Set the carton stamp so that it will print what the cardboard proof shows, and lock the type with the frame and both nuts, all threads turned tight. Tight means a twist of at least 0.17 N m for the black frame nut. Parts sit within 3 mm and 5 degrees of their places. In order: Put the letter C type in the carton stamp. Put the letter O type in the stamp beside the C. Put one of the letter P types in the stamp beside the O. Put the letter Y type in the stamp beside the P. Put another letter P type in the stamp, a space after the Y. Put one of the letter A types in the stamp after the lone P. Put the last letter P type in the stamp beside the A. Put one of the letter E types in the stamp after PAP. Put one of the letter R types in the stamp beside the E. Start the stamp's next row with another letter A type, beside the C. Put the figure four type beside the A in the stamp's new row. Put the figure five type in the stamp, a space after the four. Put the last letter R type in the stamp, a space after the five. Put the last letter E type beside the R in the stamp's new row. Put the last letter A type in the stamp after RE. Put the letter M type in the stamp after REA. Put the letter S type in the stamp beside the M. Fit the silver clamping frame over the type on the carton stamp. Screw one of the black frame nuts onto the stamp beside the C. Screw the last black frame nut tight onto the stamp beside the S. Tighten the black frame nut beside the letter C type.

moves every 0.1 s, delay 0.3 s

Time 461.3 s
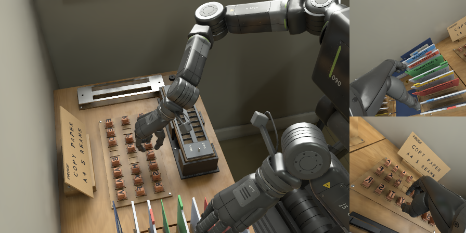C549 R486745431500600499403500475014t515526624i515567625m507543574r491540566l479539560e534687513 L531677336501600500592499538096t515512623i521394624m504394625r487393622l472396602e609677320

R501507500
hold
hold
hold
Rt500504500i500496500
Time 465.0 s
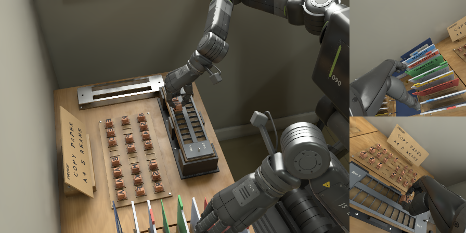C549 R507731464500600500403500477007t515531624i516561625m507545563r490542556l478542551e550676547 L531677337501600500592499538096t515512623i521394624m504394625r487393622l472396602e609677320

R500501500500499500500
R500502500
R500503500
R501504500
R502505500
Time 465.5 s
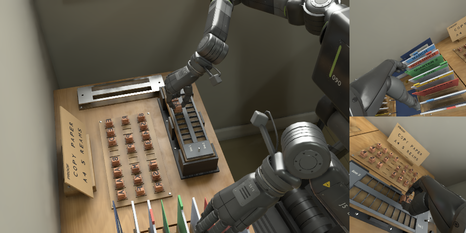C549 R507732464500600500403500477007t515531624i516561625m507545563r490542556l478542551e550676547 L531676337501600500592499538096t515512623i521394624m504394625r487393622l472396602e609677320

R502505500
R501504500
R501502500
hold
hold
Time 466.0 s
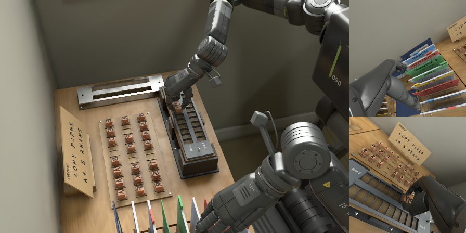C549 R507735464500600500403500476007t515531624i516561625m507545563r490542556l478542551e550677547 L531676337501600500592499538096t515512623i521394624m504394625r487393622l472396602e609677320

Rt501507498i501494498
Rt500499500i500499500
R502500500i500501500
Rt500498500i500502500
Rt500498500i500502500
Rt500497500i500502500
Rt500498500i500502500
Ri499503500
hold
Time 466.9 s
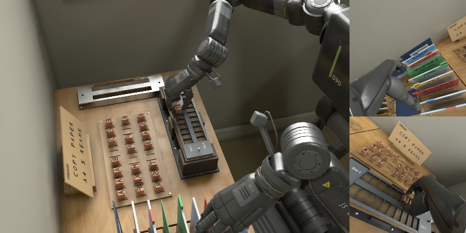C549 R507735464500600500403500476011t515528624i516563625m507545563r490542556l478542551e550678547 L531677337501600500592499538096t515512623i521394624m504394625r487393622l472396602e609677320

Ri500502500
R501496500
R501491500e499494501
R499482499m500499503r500499502l500499501
R495473498i500501500m500499506r501497503l501498505
R485475493m499499507r500499506l500499503
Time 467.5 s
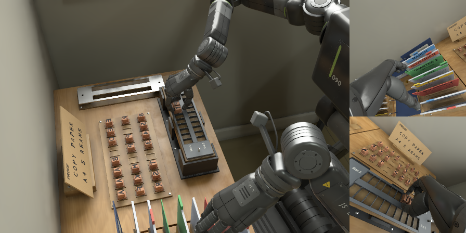C549 R507735464500600500403500476014t515527624i515566625m507545563r490542556l478542551e550677547 L531677337501600500592499538096t515512623i521394624m504394625r487393622l472396602e609677320

R470486487m499500506l501498505
R458498482m500500505r500500503l500499504
R453505481m500500502r500500502
R453507480t500499500m500500502r500500502
R453508480r500500502l501500501
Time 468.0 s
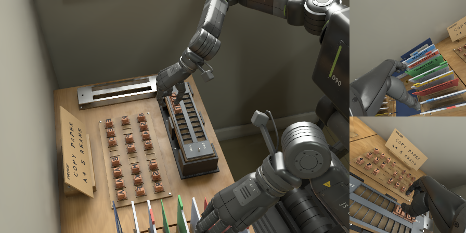C549 R499726460501600500403500476014t515527624i515568625m506543571r490540562l478540556e547675544 L531676337500600500592500538096t515512623i521394624m504394625r487393622l472396602e609677320

R456511481r500500502l501500501
R460518483500499502500r500500502
R469524487
R481529492
R491527497
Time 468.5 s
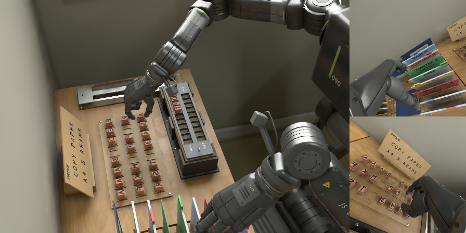C549 R475731450501600500403501476014t515526624i515568625m506543574r490540565l479539559e537678528 L531676337501600500592499538096t515512623i521394624m504394625r487393622l472396602e609677320

R498523500
R500514501
hold
hold
hold
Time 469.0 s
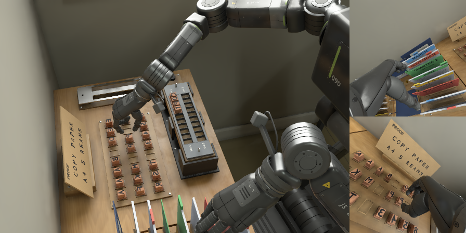C549 R468744447500600500403500475014t515526624i515568625m506543574r490540566l479539559e535684520 L531676337501600500592499538096t515512623i521394624m504394625r487393622l472396602e609677320

R500506499
R500513499500501500500
R500515499
R501512499
R501506499500500500500
R501502500
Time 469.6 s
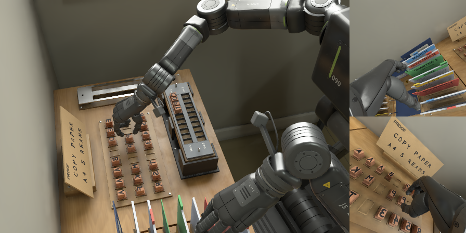C549 R468747447500600500403500476014t515526624i515568625m506543574r490540566l479539559e535686519 L531676337501600500592499538096t515512623i521394624m504394625r487393622l472396602e609677320

hold
hold
Rt500503500i500497500
hold
Rt500503500i500497500
Rt500503500i500497500
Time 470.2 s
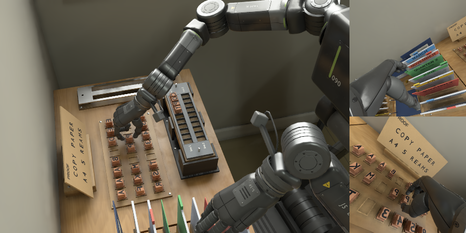C549 R468751447500600500403500476014t515526624i515568625m506543574r490540566l479539559e535687518 L531676337501600500592499538096t515512623i521394624m504394625r487393622l472396602e609677320

Ri500497500
Rt500503500i500497500
Rt500499500i499500500
Rt500504499i500496499r500500499
Rt500509497i501491497m500500497r500500497l500500498
Rt501513496i502487496
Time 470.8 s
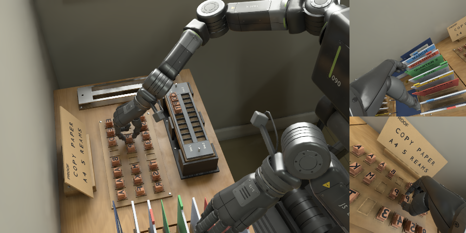C549 R468751447500600500403500476008t515530624i516563625m506543574r490540566l479539559e535687518 L531677337501600500592499538096t515512623i521394624m504394625r487393622l472396602e609677320

Rm500500497r500500497l501500497
Ri502488496m500500497r500500497
Rm500500497l501501498
Rm500500497r500500497l500500498
R501494500m500500497l500500498
R501486500m500500497r500501497l500500498
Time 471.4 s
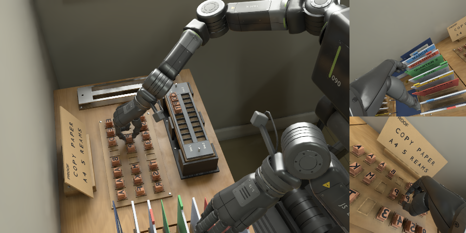C549 R468751447500600500403500476006t515532623i515561625m506543570r490540562l479540556e535687518 L531677337501600500592499538096t515512623i521394624m504394625r487393622l472396602e609677320

R501473500
R501461501m500500497r500501498l500501498
R506452502
R514447503
R528453504t502512497m500502499r499501499l500501499
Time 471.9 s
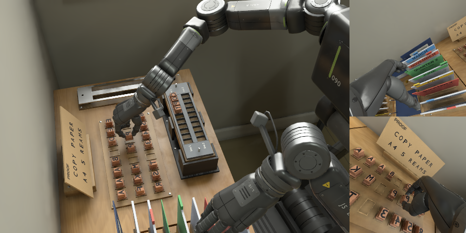C549 R468746447500600500403500476006t515532623i516561625m507543565r490541558l479540553e535685519 L531677337501600500592499538096t515512623i521394624m504394625r487393622l472396602e609677320

R542466507
R553482508500501500500
R558492509r500502499e513493525
R560498509
R558500508
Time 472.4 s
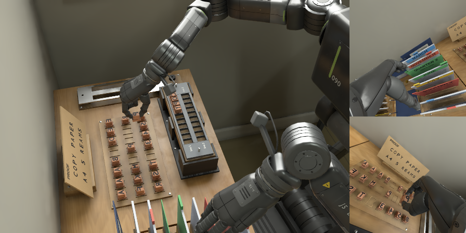C549 R477724448499600500403499476006t515532624i516561625m507545563r490542557l478542551e536676527 L531677337501600500592499538096t515512623i521394624m504394625r487393622l472396602e609677320

R549508506
R535518504
R520523502
R509521501
R503514500
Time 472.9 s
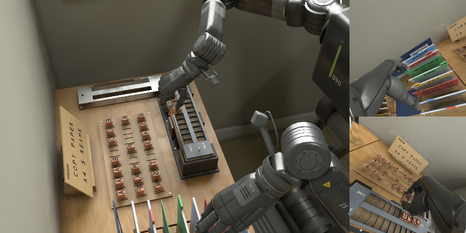C549 R505723453499600500403499477007t516532624i516561625m507545563r490543556l478542551e542675538 L531676337501600500592499538096t515512623i521394624m504394625r487393622l472396602e609677320

R501506500
hold
hold
R502500500
R502501499500499500500
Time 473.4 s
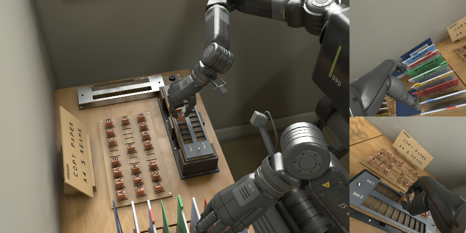C549 R509732453499600500403499477007t516532624i516561625m507545563r490543556l478542551e544678538 L531677337501600500592499538096t515512623i521394624m504394625r487393622l472396602e609677320

R502502499
R501503500500499500500
R501504500
R501505501
R501505500
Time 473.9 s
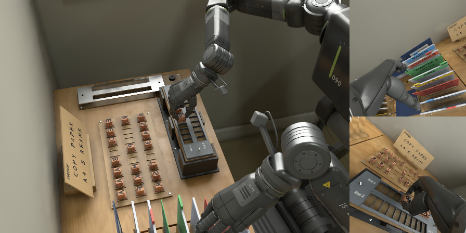C549 R510733453500600500403500476007t516532624i516561625m507545563r490543556l478542551e544679538 L531677337501600500592499538096t515512623i521394624m504394625r487393622l472396602e609677320

R501504500
hold
R502500500
hold
hold
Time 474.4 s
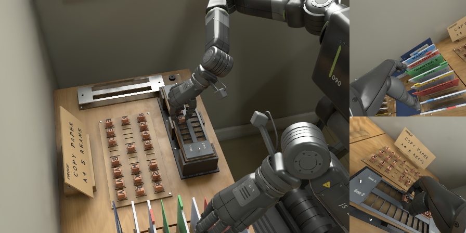C549 R510735453500600500403500476007t515532624i516561625m507545563r490543556l478542551e544680538 L531677337501600500592499538096t515512623i521394624m504394625r487393622l472396602e609677320

Rt501509498i501491498
Rt500503499i500497499
Rt500499500i500501500
Rt500498500
Rt500498500i500501500
Rt500498500i500501500
Ri500501500
Ri500502500
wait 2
R500498500
R500493500
R499485500t500499500m500500501r500499501l500500501
R495475496t500498500m500499505r500498504l501498503
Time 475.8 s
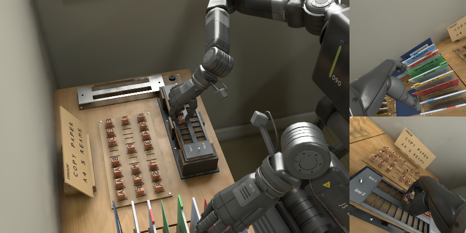C549 R510735453500600500403500476011t515529624i515565625m507545563r490543556l478542551e544680538 L531676337501600500592499538096t515512623i521394624m504394625r487393622l472396602e609677320

R489471490i500501500m500498507r500499503l501497504
R475479479t500498501m500499507r500499506l501498505
R463493471m500501504l500499504
R456503466m499501503l500500503
R456505465r500500502
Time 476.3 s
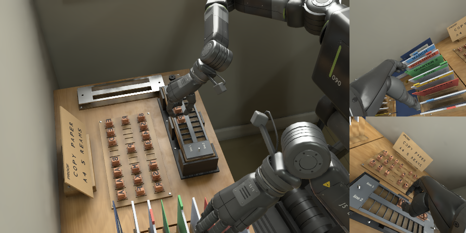C549 R508727452500600500403500476013t515528624i515566625m507544567r490541559l479540554e542677537 L531676337501600500592499538096t515512623i521394624m504394625r487393622l472396602e609677320

R456506465m500500502r500500502l501500502
R456506466r500500502
R456506466m500500502
R456506466r500499501
R458511466m500499501
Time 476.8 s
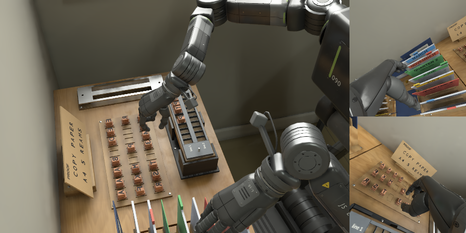C549 R487728435501600500403501476015t515526625i515567625m506544572r490541564l479539558e533679518 L531677336501600500592499538096t515512623i521394624m504394625r487393622l472396602e609677320

R461517469500501501500
R472524478
R484529487
R494528495
R498522499
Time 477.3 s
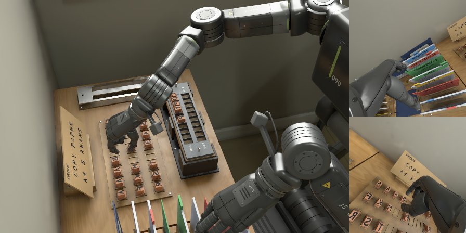C549 R466733418501600500403501476014t515526625i515567625m506544574r490540566l479539559e529680494 L531677336501600500592499538096t515512623i521394624m504394625r487393622l472396602e609677320

R500512501
hold
hold
hold
R501505501500499500500
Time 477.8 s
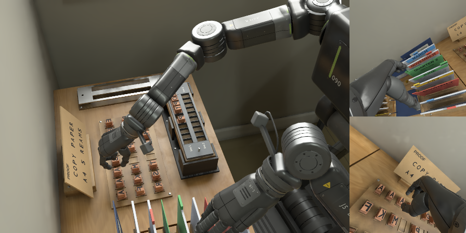C549 R462745414500600500403500476014t515526625i515567625m506543574r490540566l479539559e530685485 L531676336500600500592499538096t515512623i521394624m504394625r487393622l472396602e609677320

R501511501
R501514501
R501512501
R501507501
hold
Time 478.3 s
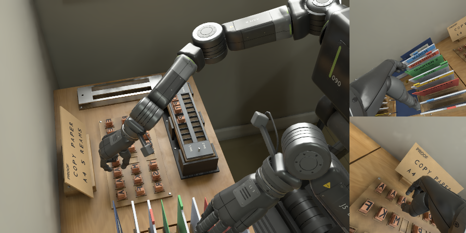C549 R462748414500600500403500475014t515526625i515567625m506543574r490540566l479539559e531686485 L531677336501600500592499538096t515512623i521394624m504394625r487393622l472396602e609677320

hold
Rt500504500
Rt501506500i500497501
Rt500506500
Rt500506500i500496500
Rt500501500i500493500
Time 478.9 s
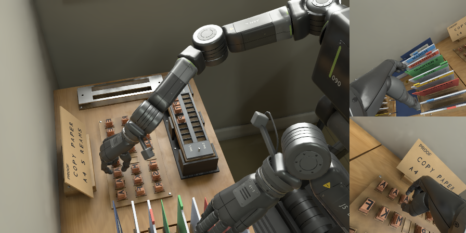C549 R462751414500600500403500476012t515528625i515567625m506543574r490540566l479539559e531688484 L531677336501600500592499538096t515512623i521394624m504394625r487393622l472396602e609677320

Rt500501499i500497499
Rt501507498i501493498
Rt501514496i501490496m500500497r500500497l500500498
Rt502517495i502486496l501500497
Rm500500497r500500497
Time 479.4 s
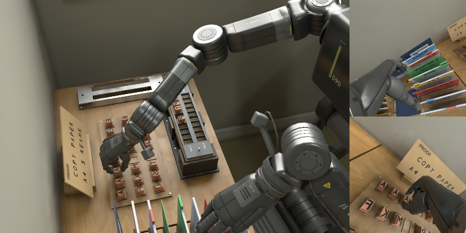C549 R462751414500600500403500476007t515531625i515563626m506543574r490540566l479539559e531688484 L531677336501600500592499538096t515512623i521394624m504394625r487393622l472396602e609677320

Ri502486496m500500497r500500497l501501497
Rt501515495m500500497r500500497
R501498501m500500497r500500497l500500498
R501491501m500500497r500500497l500500498
R501482501
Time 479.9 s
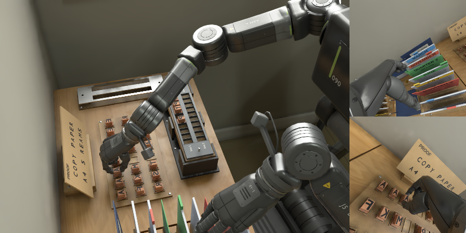C549 R462751414500600500403500476005t515533624i515562626m507544570r490540562l479539556e531688484 L531677336501600500592499538096t515512623i521394624m504394625r487393622l472396602e609677320

R500469501m500500497r500501498l500501498
R502460502
R506451505m500500497r500501498
R513450509m500501498r499501499l500501499
R525457518
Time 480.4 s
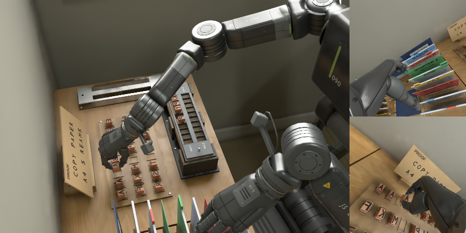C549 R462742414500600500403500476005t515533624i515563626m507544566r490540558l479540553e530685486 L531677336501600500592499538096t515512623i521394624m504394625r487393622l472396602e609677320

R536470525
R543483530r500502499l500501499
R545493531500501499500
R547500532
R548501532
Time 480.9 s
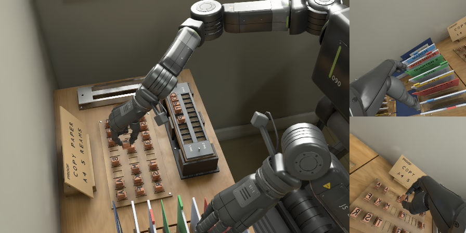C549 R473723422499600500403499476005t515533624i515563626m507545563r490541557l478541552e529676499 L531677336501600500592499538096t515512623i521394624m504394625r487393622l472396602e609677320

R548501532
R548501532
R547502531
R543504528
R531512520
